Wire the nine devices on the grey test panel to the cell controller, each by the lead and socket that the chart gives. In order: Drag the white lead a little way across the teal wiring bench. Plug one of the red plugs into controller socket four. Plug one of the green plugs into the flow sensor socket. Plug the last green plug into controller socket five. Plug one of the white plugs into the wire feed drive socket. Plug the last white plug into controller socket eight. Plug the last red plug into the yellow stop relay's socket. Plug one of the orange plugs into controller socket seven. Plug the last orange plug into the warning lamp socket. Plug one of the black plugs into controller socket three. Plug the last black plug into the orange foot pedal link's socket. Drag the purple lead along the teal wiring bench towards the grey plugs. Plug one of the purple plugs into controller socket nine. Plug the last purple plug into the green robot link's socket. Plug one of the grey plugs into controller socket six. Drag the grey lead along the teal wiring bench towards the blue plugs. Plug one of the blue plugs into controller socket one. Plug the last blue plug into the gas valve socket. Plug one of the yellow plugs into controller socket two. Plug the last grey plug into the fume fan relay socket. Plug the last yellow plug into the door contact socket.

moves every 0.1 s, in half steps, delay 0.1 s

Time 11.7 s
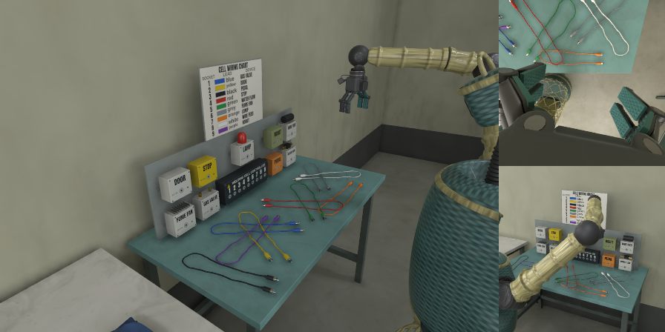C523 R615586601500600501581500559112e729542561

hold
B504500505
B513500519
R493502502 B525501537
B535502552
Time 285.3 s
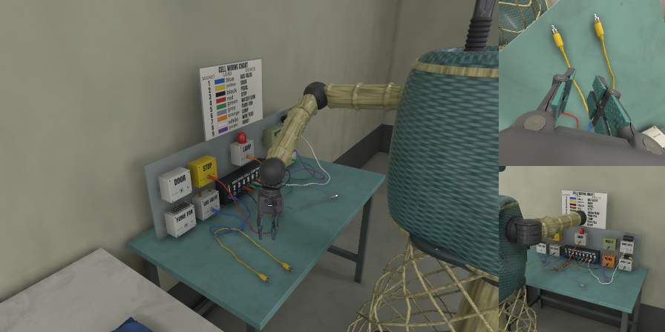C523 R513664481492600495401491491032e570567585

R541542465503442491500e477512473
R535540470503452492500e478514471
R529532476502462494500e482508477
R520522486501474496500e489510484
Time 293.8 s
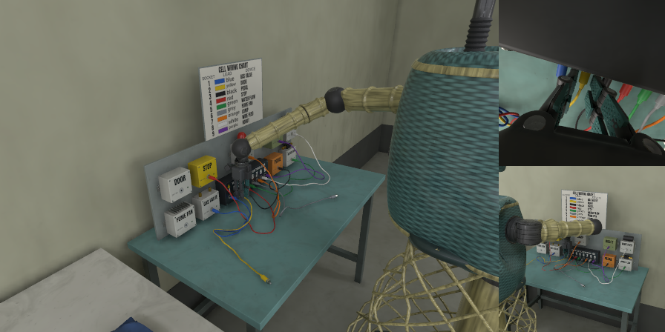C523 R486676578496600503561500580024e597577607

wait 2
R501488498
R503476497
R513460492e517482512
R528450484500500500504e529476520
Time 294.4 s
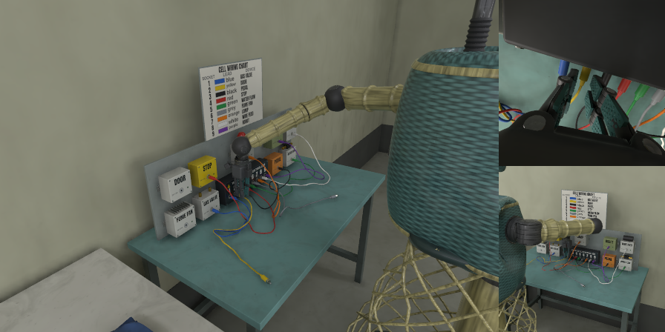C523 R486673578496600503561500580023e597575607

R560454472e547472530
R592468459500498500503e561474537
R610474457500486500500e576470543
R611476459498470499500e578476539
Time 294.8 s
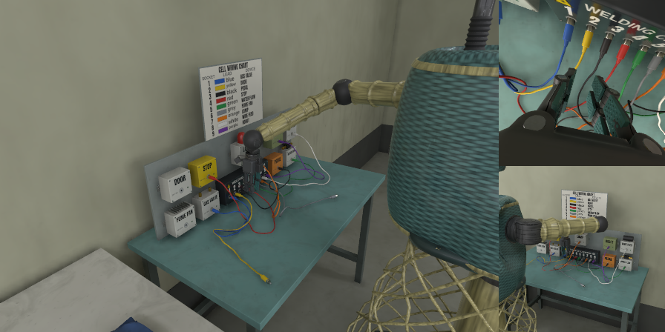C523 R501664571495600504559500581030e607569613

R590480471498452499500e568478531
R566488484499438497500e550482521
R551494492499432497500e541488516
R546492496498432499500e538488513
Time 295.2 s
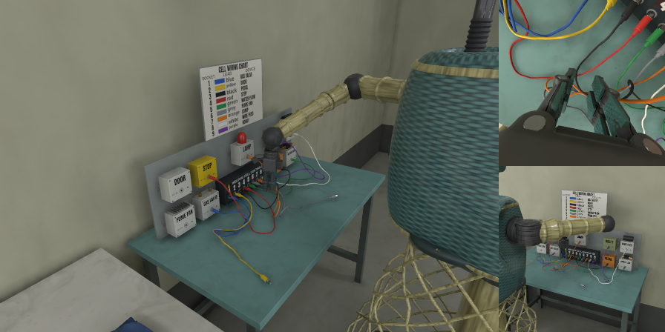C523 R519660566494600502525500597030e621565620

R546494496500432500500e536488512
R545492498500434500500e538486513
R546494496498434499500e537492510
R544492500498434499500e539488511
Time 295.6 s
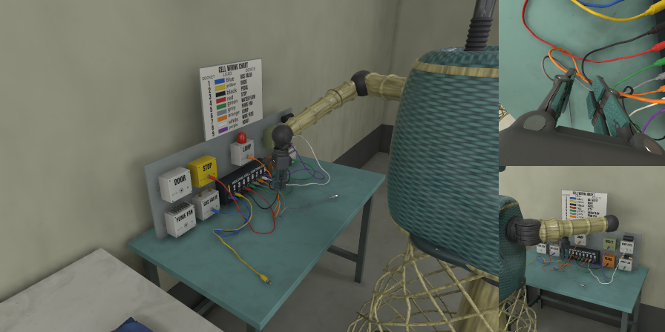C523 R530659565494600498469500595030e632561624

R543496504500434500500e539488511
R544500506500432500500e539490511
R542498512498432499500e541488510
R541504516498434499500e541494510
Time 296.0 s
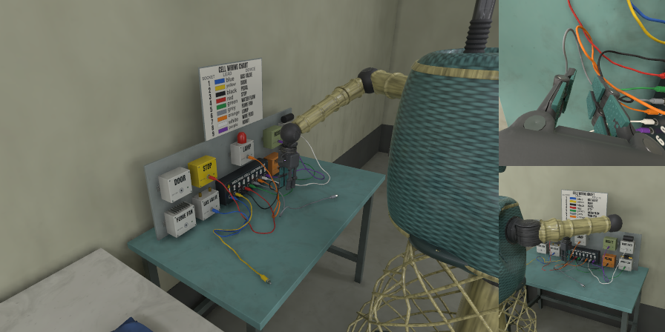C523 R539659567495600496431500572030e638559626

R540502518499434502500e542490508
R543506517500432500500e536496506
R542502518500432500500e536492506
R543506517498434499500e536498506
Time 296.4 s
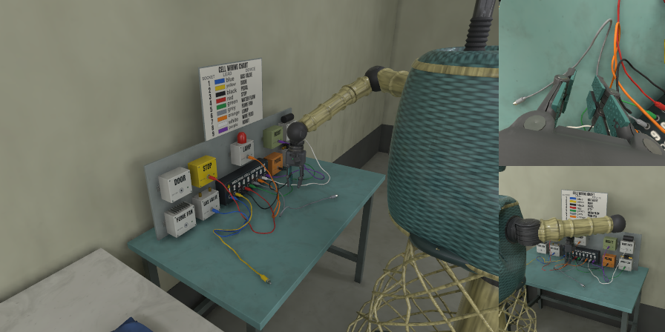C523 R548659571497600493405500530030e647558627

R540502518498434499500e538496506
R540502518500432500500e532496505
R542504518500432500500e532494505
R543504517500434500500
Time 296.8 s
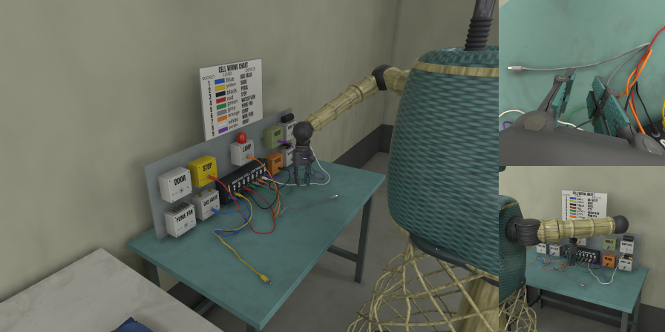C523 R558660575502600492404500474030e657557628

R540502518498434499500e533494503
R540502518498432499500
R542504518500434500500
R543504517500434500500e532492500
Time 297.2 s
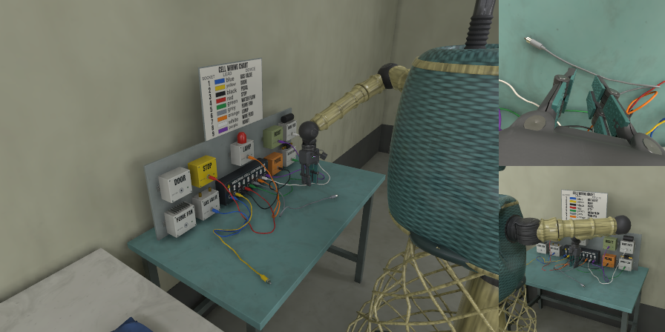C523 R566661579505600493424499435030e662555629

R543506517501432498500e532500500
R543512517501432498500e530502499
R545520517500434500500e530504498
R547530516500434500500e532504500
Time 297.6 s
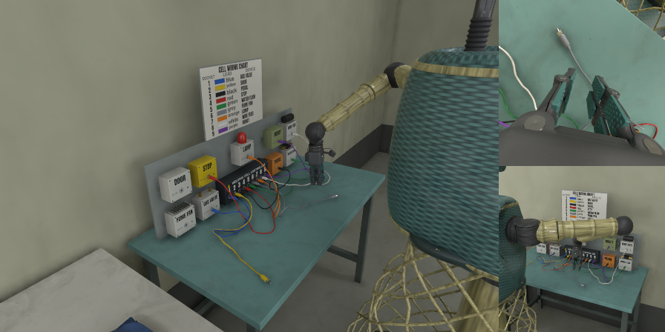C523 R577664583508600497470500405030e671555629

R551536513501436498500e528506499
R549540512501440498500e528508499
R541540510500448500500
R531528508500458500500
